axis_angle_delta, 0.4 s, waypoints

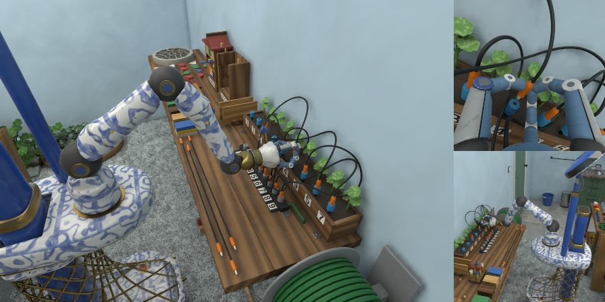R 746 -72 162, 100 0 -4, 0 -100 4, 6, tips 0 -14 132, 7 8 131, -4 8 131. Base. Camera 279 -726 750, 24 76 -61, 95 -32 -3

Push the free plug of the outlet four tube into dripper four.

position: -0.2 0.0 -1.0; rotation: -0.61 -0.72 -0.34 1.2; gripper: 2.0; thumb: 0.0 2.4 -1.9; index: -2.5 -1.9 -3.1; middle: 2.4 -1.9 -3.1
base: 0.0 0.0 0.0
